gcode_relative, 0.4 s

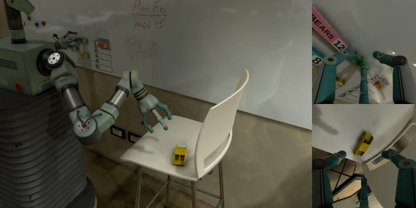R 127 -675 861, 11 -56 -82, 25 -79 57, 95, tips 0 -56 146, 48 28 146, -48 28 146. L 730 294 998, 94 -30 16, -16 2 99, 50, tips 0 33 147, 29 -16 146, -28 -17 147. Base. Camera -886 -1164 1521, 80 41 -44, 46 -89 0

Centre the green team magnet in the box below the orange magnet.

T1 G91 G1 X0.0 Y0.0 Z0.0 A0.0 B0.0 C0.0 S95.4
T2 G91 G1 X7.7 Y-2.9 Z-0.5 A0.3 B0.1 C0.0 S50.0
